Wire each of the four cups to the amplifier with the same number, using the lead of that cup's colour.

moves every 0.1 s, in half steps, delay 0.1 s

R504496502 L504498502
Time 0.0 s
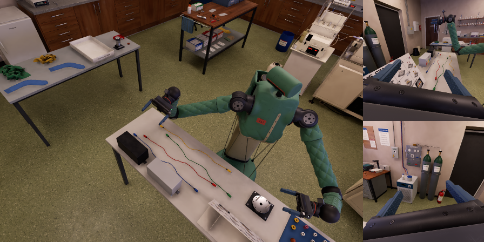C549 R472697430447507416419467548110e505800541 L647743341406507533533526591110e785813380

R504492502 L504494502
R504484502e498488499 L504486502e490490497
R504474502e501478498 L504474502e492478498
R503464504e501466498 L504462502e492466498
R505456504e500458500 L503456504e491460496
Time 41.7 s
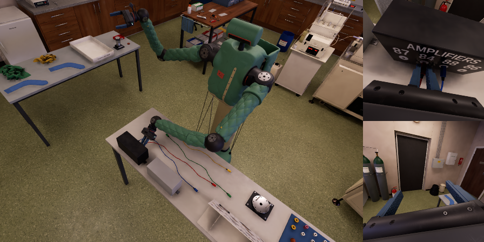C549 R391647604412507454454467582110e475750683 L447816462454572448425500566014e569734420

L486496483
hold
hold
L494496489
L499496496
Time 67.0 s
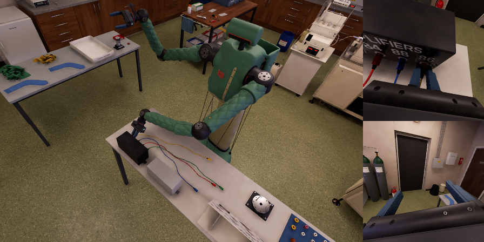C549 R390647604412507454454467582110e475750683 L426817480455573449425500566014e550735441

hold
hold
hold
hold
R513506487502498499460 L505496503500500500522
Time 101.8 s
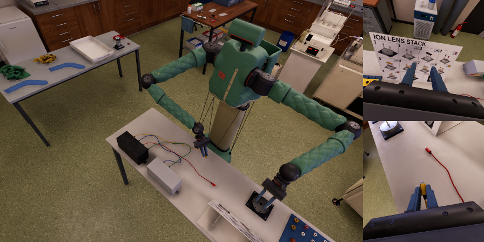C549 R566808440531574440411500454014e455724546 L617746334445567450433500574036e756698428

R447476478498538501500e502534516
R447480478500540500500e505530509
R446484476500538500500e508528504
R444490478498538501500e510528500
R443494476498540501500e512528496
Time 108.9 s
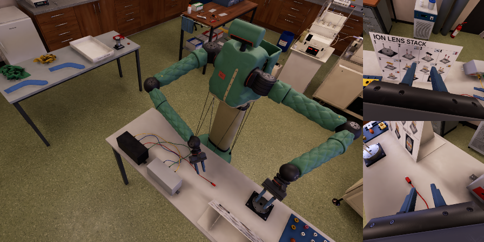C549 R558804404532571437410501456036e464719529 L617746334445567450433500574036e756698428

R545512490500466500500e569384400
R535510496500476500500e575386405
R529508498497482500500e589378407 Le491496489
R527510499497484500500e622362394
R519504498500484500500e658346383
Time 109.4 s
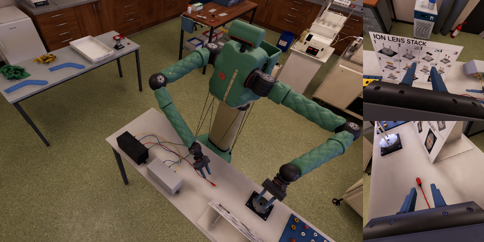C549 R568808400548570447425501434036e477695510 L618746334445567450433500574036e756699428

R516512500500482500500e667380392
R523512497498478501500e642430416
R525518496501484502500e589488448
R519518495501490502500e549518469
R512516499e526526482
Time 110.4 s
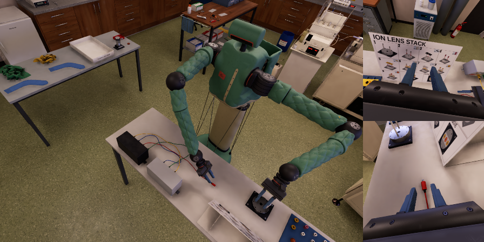C549 R576815396557570456438500421036e504677491 L617746334445567450433500574036e756698428

hold
hold
hold
hold
hold
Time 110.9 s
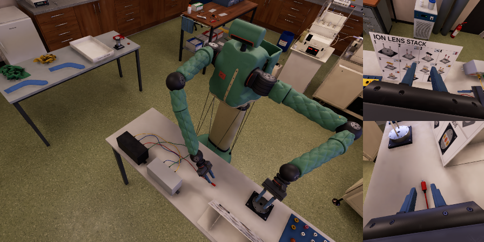C549 R576815396556570456438500421036e504678491 L617746334445567450433500574036e756698428

hold
R499498506
hold
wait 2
R512508499e525522483
R522520493e522542483
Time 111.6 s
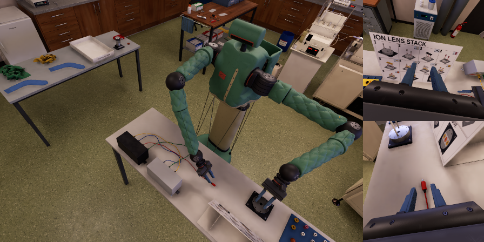C549 R576815397556570456438500421036e504678491 L617746334445567450433500574036e756698428

R524530491499500498500e524554481
R519528492e525546483
R515526496e525542483
R509520498e526530485 Le489502489
R502516503e526524485
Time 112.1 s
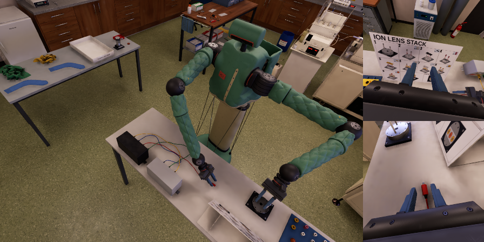C549 R581822394557569456438500421036e504688490 L617746334445567450433500574036e756697428

R501512504e524516486 Le491504489
Re524506486
hold
hold
R500496503500500500464
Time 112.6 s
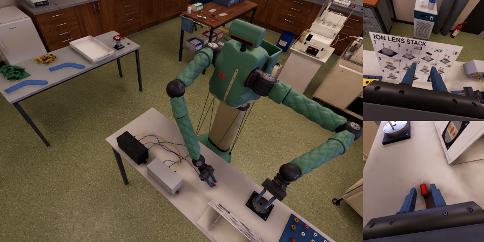C549 R581825393557569455438500421036e505691489 L617746334445567450433500574036e756698428

hold
R501498504
hold
hold
hold
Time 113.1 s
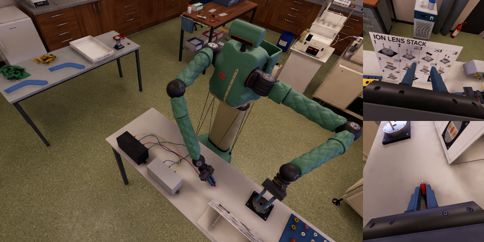C549 R581825393557569456438500421014e505691489 L617746334445567450433500574036e756698428

R498482504500502500500
R498468504500506500500
R492462503500516500500
R491462505500524500500
R483460508500532500500
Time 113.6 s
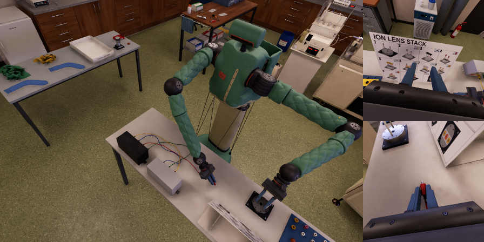C549 R580819393553570451432500427014e501689492 L618746334445567450433500574036e756698428

R477456510499536498500e414586568
R471458512499536498500 Le491494489
R469460512498538501500
R464466516500540500500
R460466514500538500500e472566545
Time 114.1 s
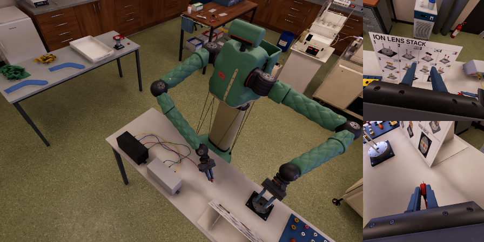C549 R573809395534570437412500453014e478711511 L617746334445567450433500574036e756698428

R455472517498538501500e480550536
R454478519498538501500e486546531
R448482521500540500500e488546530
R448486521500538500500e493538523
R449492520498538501500e498534517
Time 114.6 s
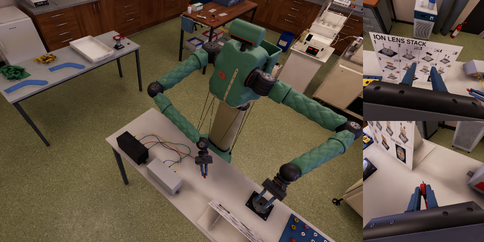C549 R560803400509570429401500487014e470725524 L617746334445567450433500574036e756698428

R448494518498538501500e501530512
R448500521500538500500e503532510
R446502519500538500500e505532509
R450506517500538500500e511530501
R450510517500538500500
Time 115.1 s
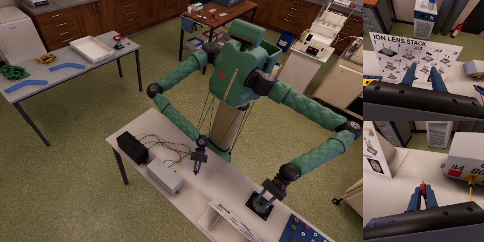C549 R546803404484570430403500522014e468733530 L617746334445567450433500574036e756698428

R448514515498540501500
R450520514500538503500
R452522510501538502500e521528488
R455524507500538500500e525524483
R460526501500532500500e523510477
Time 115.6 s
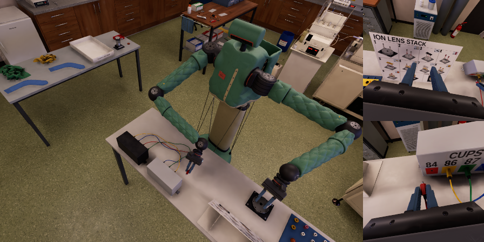C549 R532809407460570440417500555014e470741531 L617746334445567450433500574036e756698428

R466526496500522500500e518488471
R470522491e513486474
R474520487e512500486
R481514489500500500500e511506489
R488506491
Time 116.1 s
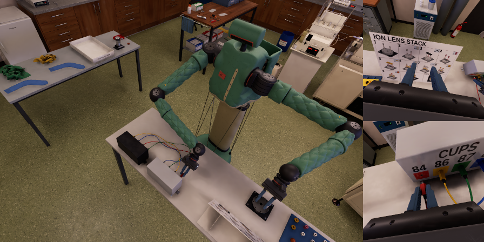C549 R524816404452570446425500566014e473740528 L617746334445567450433500574036e756698428

R493500495
hold
R498496501
hold
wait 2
R498498497
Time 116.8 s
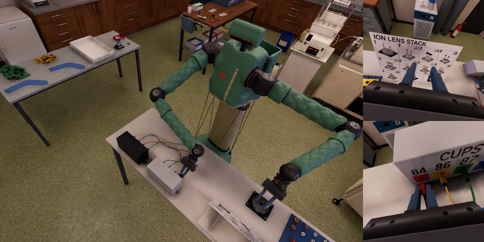C549 R522817402452570446425500566014e473740527 L617746334445567450433500574036e756698428

R494498492
R492496493
R493496495
R493496495
R492496493
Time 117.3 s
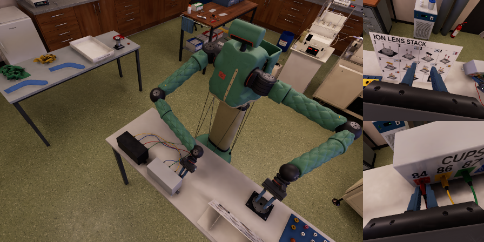C549 R521817400452570446425499566014e474740527 L617746334445567450433500574036e756698428

R488496491
R484496487
R485496484
R482498481
hold
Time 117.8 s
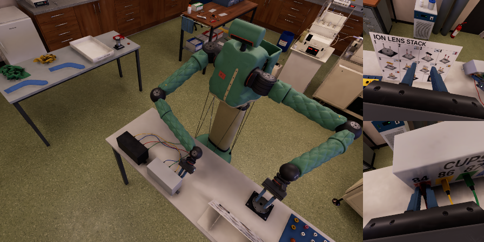C549 R519817398453571447425499566014e474740526 L617746334445567450433500574036e755698428

R483496485
hold
hold
R491496492
R497496500
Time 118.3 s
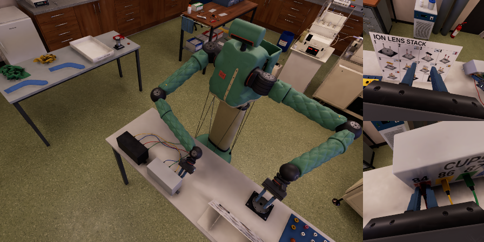C549 R519817398453571448425499566014e474740526 L618746334445567450433500574036e755698428

R500496503
R502496506
hold
hold
R504496505500500500522
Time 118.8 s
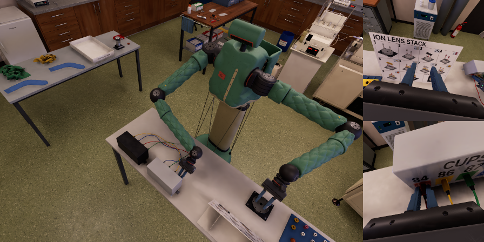C549 R519817398452570446425500566014e474741527 L617746334445567450433500574036e756698428

hold
hold
hold
hold
hold
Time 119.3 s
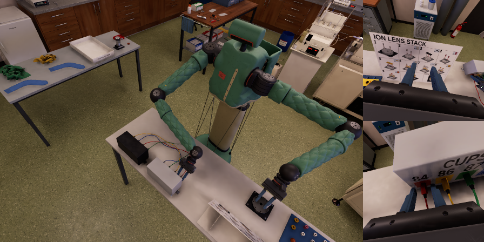C549 R519817399452570446425499566036e474741527 L617746334445567450433500574036e756698428

R503490508
R510478515e502492493
R519464524e498486494
R526452530e495482497
R530440535e493480498
R528428536e492474496
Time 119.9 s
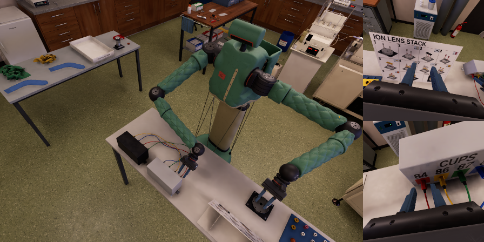C549 R523811403453570446425500566036e472737527 L617746334445567450433500574036e756698428

R526424533e490472497
R522420528e492468493
R519424524e495468491
R515434519e498474491
R510446513e500476490
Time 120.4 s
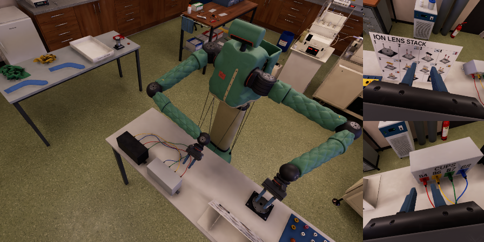C549 R530791411453570446425500566036e468729528 L617746334445567450433500574036e756698428

R507456509
R502472506
R501484504
hold
hold
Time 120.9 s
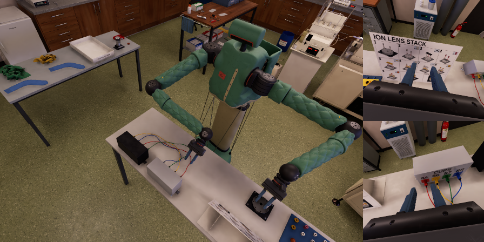C549 R531782412452570446425499566036e466724528 L617746334445567450433500574036e756698428

hold
hold
hold
R501498502
hold
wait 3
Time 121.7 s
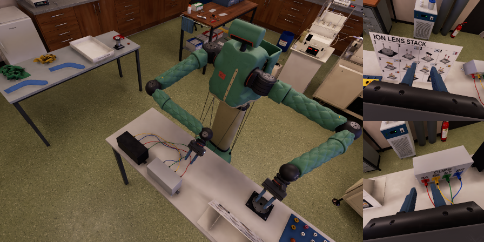C549 R531782412452570446425499566036e467724528 L617746334445567450433500574036e756698428

hold
hold
hold
hold
hold
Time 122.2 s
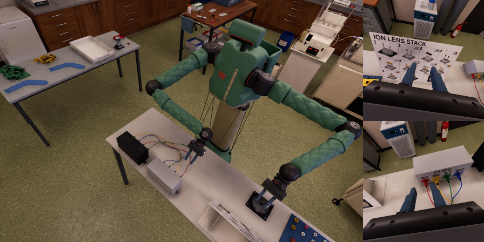C549 R531782412452570446425499566036e467724528 L617746334445567450433500574036e756698428

done
